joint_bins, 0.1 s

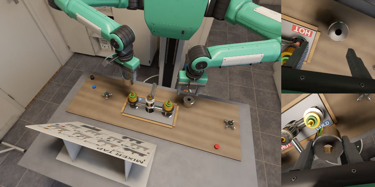R joints 111 33 -107 107 -74 80 89, 543 -118 191, -1 0 -100, -33 -94 0, 53. L joints 97 42 -98 115 -87 85 -97, 513 161 132, 0 0 -100, -18 98 0, 74. Torso joints 659. Base. Camera 993 107 730, -56 -21 -80, -30 95 -4

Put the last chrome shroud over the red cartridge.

127 124 129 121 128 128 127 100 125 131 126 131 124 126 128 171 128 128 128 128
